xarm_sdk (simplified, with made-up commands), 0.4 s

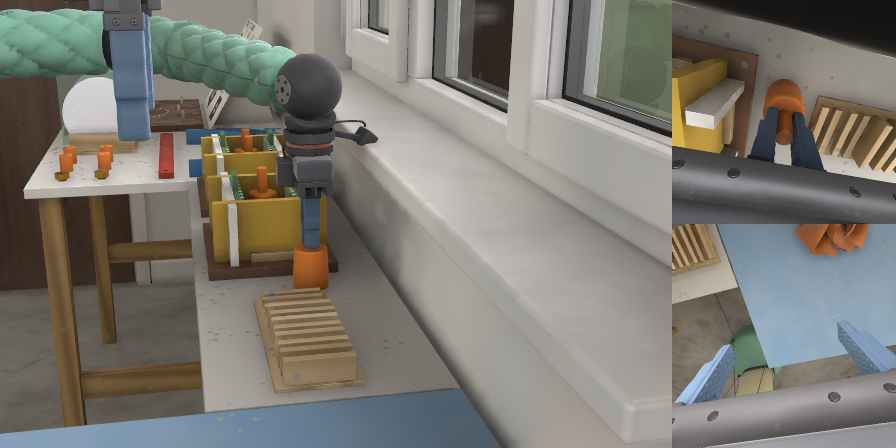R 617 -408 338, 0 0 -100, 0 -100 0, 110. L 814 47 73, 0 0 -100, -1 -100 0, 15. Base. Camera 650 -1039 445, 17 94 -31, 98 -18 0
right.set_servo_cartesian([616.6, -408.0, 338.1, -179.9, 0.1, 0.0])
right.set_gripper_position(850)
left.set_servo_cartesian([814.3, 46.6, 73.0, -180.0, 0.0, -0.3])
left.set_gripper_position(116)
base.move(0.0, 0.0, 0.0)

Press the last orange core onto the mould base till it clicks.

right.set_servo_cartesian([616.9, -408.1, 337.9, -179.9, 0.2, 0.0])
left.set_servo_cartesian([814.6, 46.6, 118.4, -180.0, 0.0, -0.3])
left.set_gripper_position(0)
